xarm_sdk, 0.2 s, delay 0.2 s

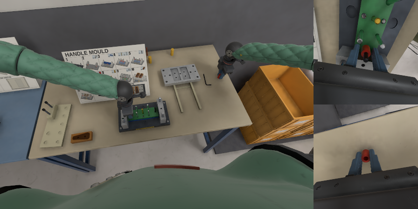R 727 -529 870, 0 0 -100, -100 0 0, 19. L 520 70 911, 0 0 -100, -100 -1 0, 32. Base. Head -9 60. Camera 131 -16 1654, 49 -7 -87, -15 -99 0
right.set_servo_cartesian([727.0, -528.9, 869.8, 180.0, 0.2, -89.9])
right.set_gripper_position(148)
left.set_servo_cartesian([519.8, 69.9, 911.4, 179.7, 0.0, -89.6])
left.set_gripper_position(243)
base.move(0.0, 0.0, 0.0)
head.move(-8.8, 59.6)

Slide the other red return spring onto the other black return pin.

right.set_servo_cartesian([726.8, -528.1, 870.4, 180.0, 0.1, -89.9])
right.set_gripper_position(0)
left.set_servo_cartesian([520.5, 70.5, 945.2, 179.7, 0.0, -89.7])
